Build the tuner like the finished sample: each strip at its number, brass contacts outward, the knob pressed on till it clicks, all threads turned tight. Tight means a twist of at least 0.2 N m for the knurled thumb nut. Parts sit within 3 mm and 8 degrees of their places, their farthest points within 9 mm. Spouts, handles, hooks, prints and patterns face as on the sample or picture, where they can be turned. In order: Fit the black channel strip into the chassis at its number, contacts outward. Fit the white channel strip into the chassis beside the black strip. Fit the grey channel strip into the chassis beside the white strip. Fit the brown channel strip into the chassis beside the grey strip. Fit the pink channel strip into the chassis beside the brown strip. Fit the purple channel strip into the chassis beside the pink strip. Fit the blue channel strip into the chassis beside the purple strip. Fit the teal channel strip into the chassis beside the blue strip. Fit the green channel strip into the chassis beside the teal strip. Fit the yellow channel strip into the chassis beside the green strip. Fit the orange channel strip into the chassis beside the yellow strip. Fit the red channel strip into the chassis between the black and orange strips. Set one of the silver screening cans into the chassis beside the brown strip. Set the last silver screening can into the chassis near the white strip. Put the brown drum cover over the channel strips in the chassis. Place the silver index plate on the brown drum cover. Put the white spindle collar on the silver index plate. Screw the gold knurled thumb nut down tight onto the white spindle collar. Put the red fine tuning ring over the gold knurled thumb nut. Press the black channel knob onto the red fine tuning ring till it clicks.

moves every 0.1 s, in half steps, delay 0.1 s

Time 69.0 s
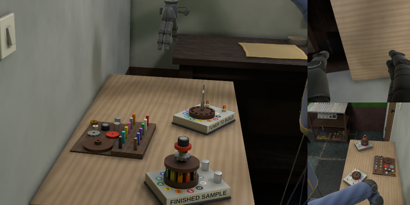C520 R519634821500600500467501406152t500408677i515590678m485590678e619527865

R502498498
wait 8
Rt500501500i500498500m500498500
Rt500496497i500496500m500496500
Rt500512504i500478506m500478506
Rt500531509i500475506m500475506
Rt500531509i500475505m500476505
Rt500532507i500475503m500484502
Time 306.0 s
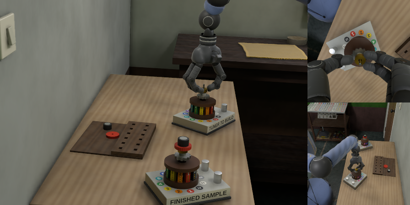C520 R548650694500600500412500453023t500476659i515521660m485522660e595532786

R502498500500406500500m500501500
R500498500500406500500e504492498
R500498500500404500500
R500496500500404500500e504488496
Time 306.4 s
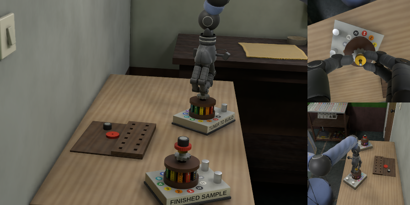C520 R548650695500600500456500410024t500476659i515522660m485522660e596530786

R500496498500406500500
R498496496500406502500m500499500
R498498496500406502500e500492492
R500498498500404500500
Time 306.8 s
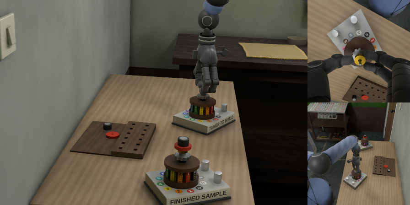C520 R547650695500600500527500404024t500476659i515522660m485522660e596527785

R500496498502404500500e502486494
R500496496500406500500
R500496494500406500500e502488494
R502498496500406500500
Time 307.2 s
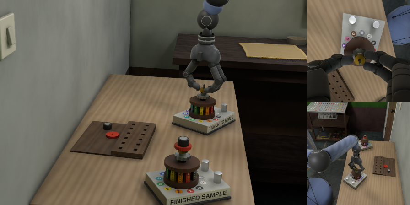C520 R547649694501600500589500453023t500476659i515522660m485522660e597524783

R502498496500406500500e502488494
R502498496500404500500
R502496496500406500500e502488494
R504498496500406500500
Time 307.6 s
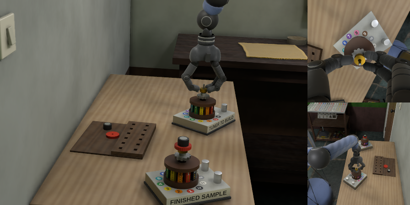C520 R547650694501600501597499524023t500476659i515522660m485522660e597521780

R504496494500406502500e504488494
R504498496500404500500
R504496496500404500500e504486494
R504498496500406500500
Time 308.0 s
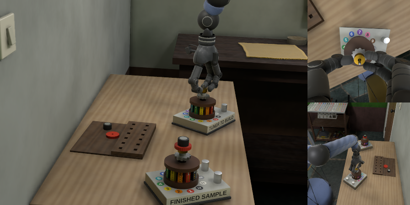C520 R547650693501600501557499582023t500476659i515522660m485522660e597517778

R504498496500404500500e504486494
R504498498500404500500
R504496498500406500500e506486496
R506496500500404500500
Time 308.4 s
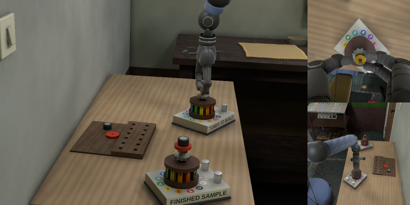C520 R547650693500600501489499599023t500476659i515522660m485522660e598514776

R506496500500404500500e506486494
R504498500500406500500
R502498498500416500500e496522516
R504498498500430500500e488556538
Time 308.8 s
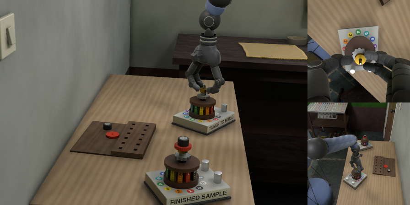C520 R548649693500600501427499568024t500476659i515522660m485522660e600510774

R502498502500456500500e490548532
hold
hold
hold
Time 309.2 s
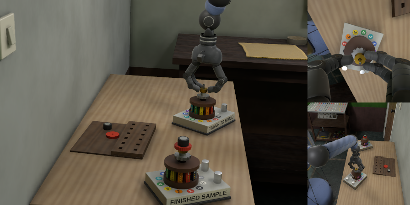C520 R548650694500600501411500546024t500476659i515522660m485522660e598517779

Rt500504500i500496500m500497500
R502498498t500505500i500499500m500495500
Rt500505500
Rt500504500m500501500
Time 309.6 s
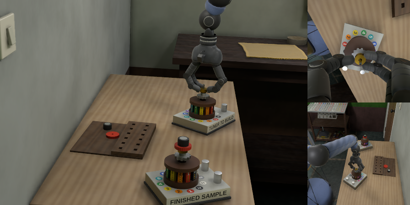C520 R548650694500600501411500547019t500479659i515521661m485520660e598517779

Rt500501499i500497499m500498499
Rt500503497i500494498m500495498
R502498498500502500500t500505495i500492496m500492496
R502498498500526500500
R502498496500554500500t500506497i500492497
R502496496500576500500m500493497
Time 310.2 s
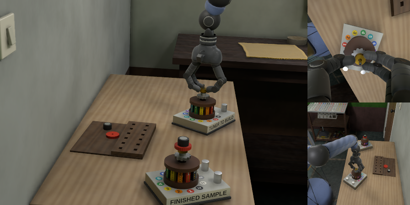C520 R548650694500600501415500553017t500481658i515520660m485519660e598518779

R502496496500590500500e496516508
R502496496500596500500
R502498496500598500500
R500498498500598500500e496518510
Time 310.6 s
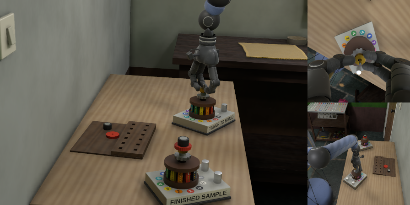C520 R547650693500600501463499593017t500481658i515520660m485519660e597521780

R500498498500598500500
R500498498500596500500
R500498500500596500500e498518510
R500498500500596500500
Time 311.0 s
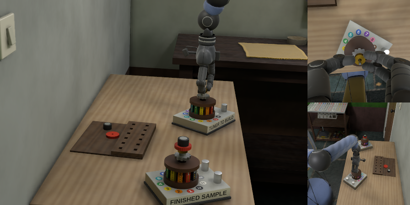C520 R547650693501600501535499594017t500480658i515520660m485519660e596525782

R500496500500596502500
R500496500500594502500e498518510
R500498502500594500500
R500498502500596500500e498516510
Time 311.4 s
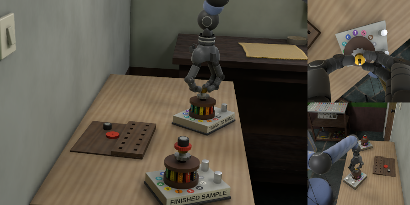C520 R547650693500600501588500547017t500480658i515519660m485518660e595527784

R502498502500596500500
R502498502500594500500
R502498502500596500500e500516510
R504498502502596500500
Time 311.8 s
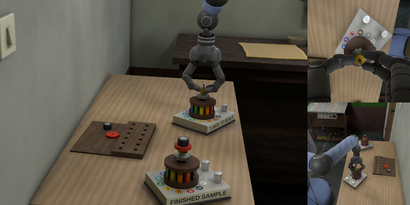C520 R547650694501600500597499477017t500480658i515519660m485518660e595531785

R504498502502596500500
R504498504500596502500e502518510
R504498504500596502500
R506498502500594500500e500514506
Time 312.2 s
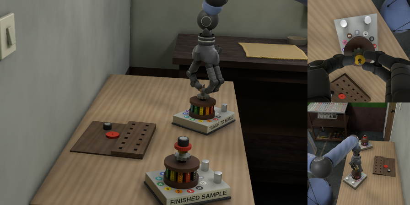C520 R547650694500600500557500418017t500480658i515519660m485519660e595533787

R506498502500596500500
R506498502502594500500e498514506
R506498502502596500500
R506498500500596500500e500512506
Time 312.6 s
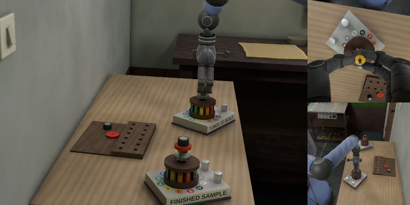C520 R547650694500600500498500400017t500480658i515520660m485519660e594536788

R506498500500596500500
R506498498502592500500
R506498498502588500500e502490496
R506498498500588500500e510466492
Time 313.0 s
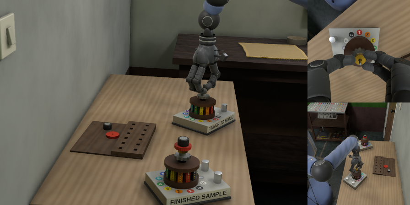C520 R548650694500600501426501433017t500481658i515520661m485519660e594538789

R506498496500580500500e510458488
R506498498500570500500e506472490
R504498498500544500500
hold
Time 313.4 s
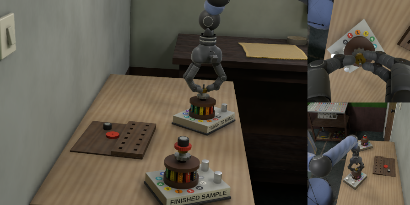C520 R548650694500600500401500487017t500481658i515520661m485519660e595530786

hold
Rt500504498i500494497m500494497
R504498498502500500500t500502499i500498499m500498499
Rt500499500i500501500m500501500
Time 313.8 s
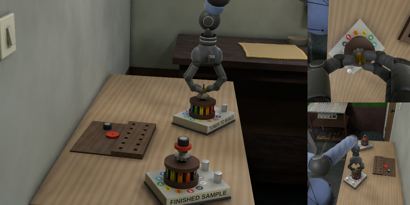C520 R548650694500600500400500494017t500481658i515520660m485519660e596530786

Rt500498500i500502500m500502500
Rt500497500i500502500m500503500
Rt500498500i500502500m500502500
R502498498500496500500
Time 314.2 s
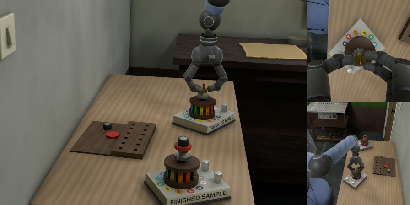C520 R548650694500600501400500494021t500478658i515522661m485522660e595530785

R502498500500474500500
R502496500500446500500
R502496500500422500500i500499500e506492500
R502498500500410500500
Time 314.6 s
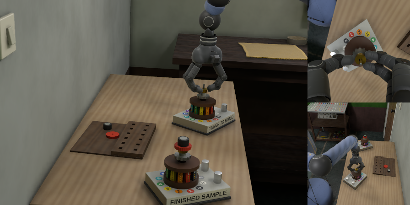C520 R548650694500600501406500466023t500478658i515523661m485522660e595530786

R500496500500406500500t500499500e504490498
R500496500500406500500
R500496498500406500500e502490496
R500498498500404500500
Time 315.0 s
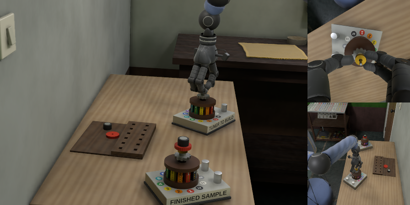C520 R548650695500600500451500413023t500477658i515522661m485522660e596527785

R498498498500404500500e502490494
R498498498500406500500
R498496498500406500500e502488494
R500498498500406500500
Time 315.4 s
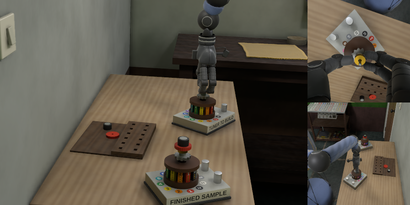C520 R547650695501600500521500402023t500477658i515522661m485522660e597524783

R500496496500404502500e502490492
R500496496500406502500
R500496496500406500500e502486492
R502498496500404500500
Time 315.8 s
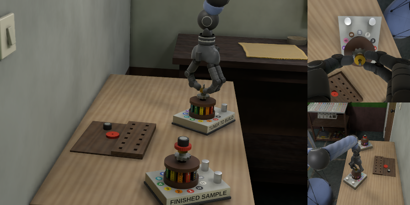C520 R547650694500600500580500440023t500477658i515522661m485522660e597521781

R502498494500404500500e500488488
R502498496500404500500
R502496496500406500500e504486492
R502496496500406500500
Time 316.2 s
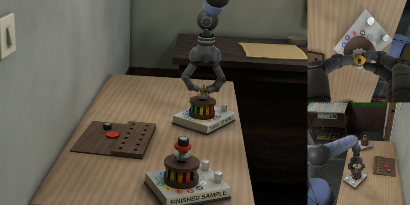C520 R547650694501600501600499509023t500477658i515522661m485522660e598518779

R502496496500404502500
R504496496500404502500e504486492
R504498496500404500500
R504498496500406500500e502486490
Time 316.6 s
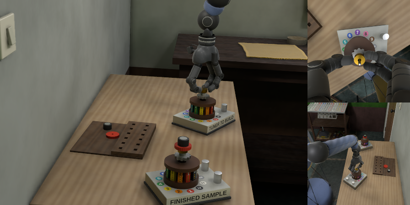C520 R547650693500600501569499573023t500477658i515522661m485522660e598514776

R504498498500404500500
R506496496500406500500e504486492
R506498498500404500500
R504496498500406500500e506486492
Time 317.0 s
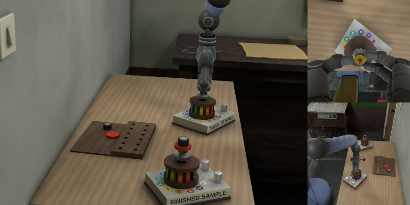C520 R547650693500600501503499600023t500477658i515522661m485522660e599510774

R504498498500406500500
R504496500500404500500e504486492
R504496500500406500500
R504498500500418500500i500500499e494528522
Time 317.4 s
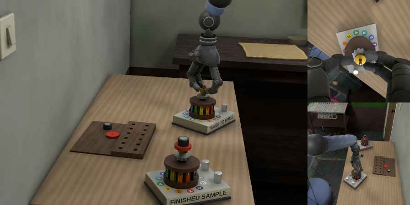C520 R548650693500600501436499577023t500477658i515522661m485522660e600506771

R504498500500434500500e487560542
R502498502500464500500
R500498498500490500500i500499500
hold
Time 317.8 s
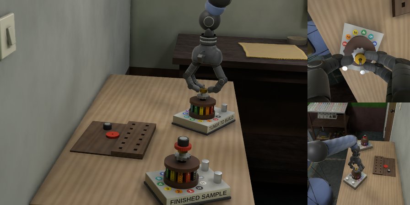C520 R548650694500600500412500547023t500477658i515523660m485522660e599512776

hold
hold
R502498500
R502498500
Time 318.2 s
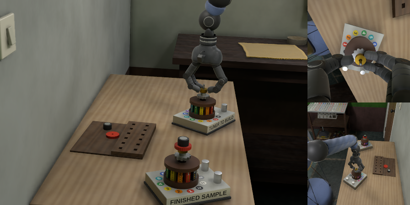C520 R548650694500600501411500546023t500477658i515522660m485522660e599512776

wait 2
Rt500504501i500495500m500495500
hold
Rt500504500i500500499m500495500
R502498498t500499499i500499499m500499499
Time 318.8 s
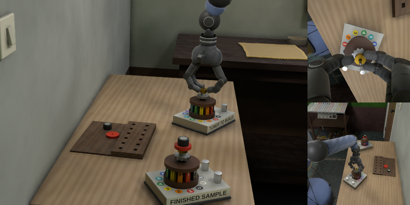C520 R548650694500600501412500547019t500479659i515520661m485520661e599512776

Rt500502498i500496498m500497498
Rt500504497i500494498m500496497
R502498498500506500500e496518512
R502496498500530500500m500496498e490546528
R502496498500558500500t500505498i500494498m500495498
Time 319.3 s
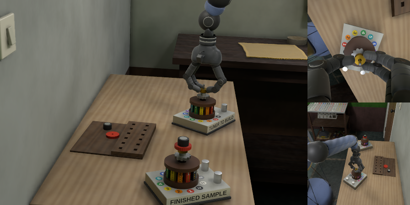C520 R548650694500600500414500551017t500480658i515520660m485519660e599513777

R502496496500580500500t500506497m500494497
R502496496502590500500
R500498496502594500500i500494497
R500498496500596500500t500507497i500493497m500494497e494518508
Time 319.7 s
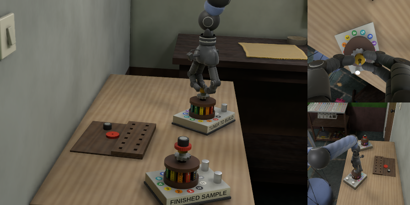C520 R547650693500600501459499591017t500480658i515519660m485519660e597520780

R500496498500596500500
R498496498500594500500
R498496500500594500500e498518510
R498498500500596502500
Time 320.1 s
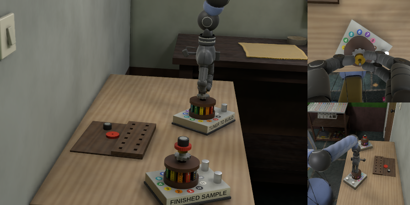C520 R547650693501600501529499596016t500480658i515519660m485519660e596524782

R498498500500596502500
R498496500500594500500e500506506
R498498502500592500500e502496498
R500498502500588500500
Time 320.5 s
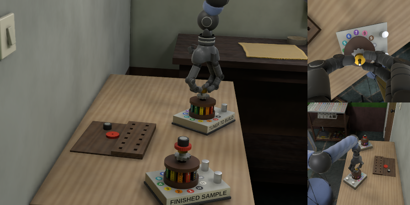C520 R547650693501600501585499553017t500480658i515519660m485519660e595526783

R500496502500590500500e500514510
R500498504500594500500
R500498504502594502500e498518510
R502498504500596502500e502514510
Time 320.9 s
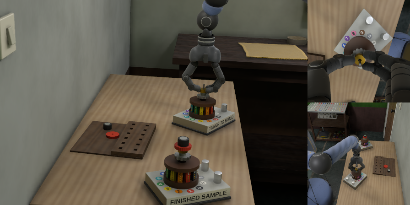C520 R546650694501600500599499487016t500480658i515519660m485519660e595528784

R502498504500596500500
R502498504500594500500
R504498504500596500500e502516512
R504498502500596500500
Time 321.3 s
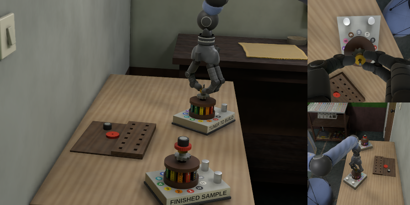C520 R547650694500600500565500424017t500481658i515520661m485519660e595531786

R504498502502594500500
R506498502502594500500e498514508
R506498502500594500500
R506498502500596500500e502514510
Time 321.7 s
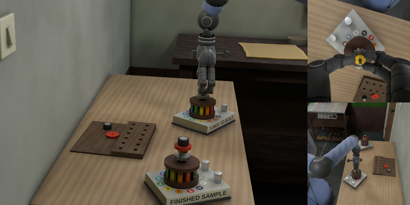C520 R547650695500600501508501400017t500481658i515520661m485520660e595533787

R506498500502596500500
R506498500502594500500i500491496m500492497e496514502
R504498498500594500500
R504498498500596500500e500510506
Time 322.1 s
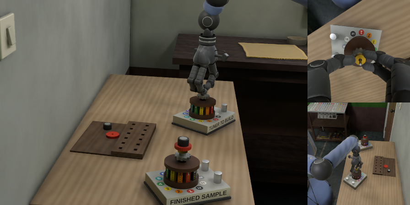C520 R548650694500600500433501426016t500481658i515520661m485520660e595536788

R504498498502592500500e498500498
R504498498502582500500e504472488
R504498498500566500500e510464490
R504498498500538500500
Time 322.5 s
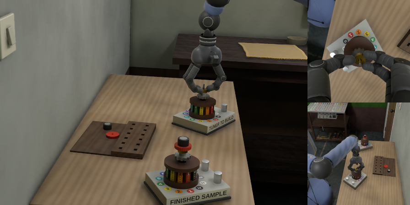C520 R548650694500600501402500482016t500481658i515520661m485519660e595534787

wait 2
Rt500505497i500492496
Rt500503499i500496498m500497499
Rt500499500i500501500m500501500
Rt500498500i500502500m500502500
Rt500497500i500503500m500503500
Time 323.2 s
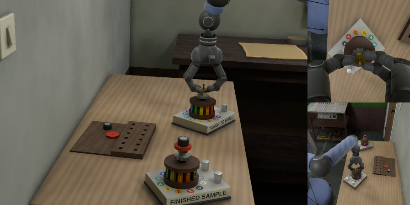C520 R548650694500600501400500492018t500480658i515520661m485519660e595531786

hold
hold
R502498498500482500500
R502496500500454500500e504494500
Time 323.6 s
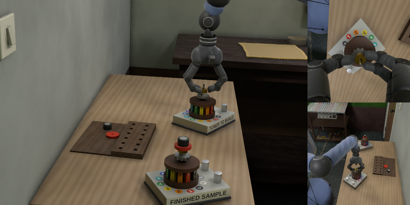C520 R548650694500600501400500490023t500477658i515523661m485522660e595531786

R502496500500430500500i500499500
R502496500500414500500e504492500
R500498500500408500500
R498498500500404500500i500500499e504488498
